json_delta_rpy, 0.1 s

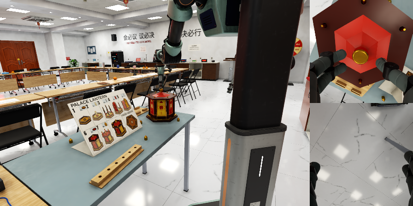R 453 -320 968, 0 0 -100, 0 100 0, 126, tips 0 -75 146, 12 74 147, -12 74 147. L 615 224 1009, 5 -1 -100, -97 23 -5, 45, tips 0 31 145, 12 -31 147, -12 -31 146. Base. Camera -665 488 1249, 95 -16 -28, -17 -98 -3

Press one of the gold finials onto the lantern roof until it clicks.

{"left": {"position": {"x": -7.7, "y": -0.2, "z": 5.6}}}
